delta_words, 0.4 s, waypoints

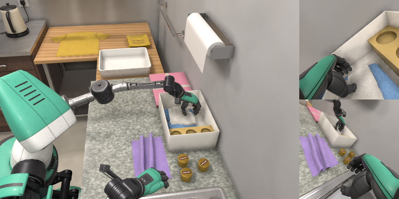R 7 765 443, 12 97 19, 71 -22 67, 49, tips 15 14 124, 21 79 125, 4 79 125, -13 80 121, -28 82 109. L 215 834 896, 8 100 1, -99 8 -13, 36, tips 15 -21 124, 21 -73 125, 4 -72 126, -12 -73 122, -27 -74 109. Base. Camera 890, 0 64 77, 100 0 0

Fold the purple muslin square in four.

R right 0 open 1t500500500i500499500m500499500r500500500l500500500 L right 6 up 14 away 1 tipright 3 open 1t500500500i500500500m500500500r500500500l500499500 B500500500
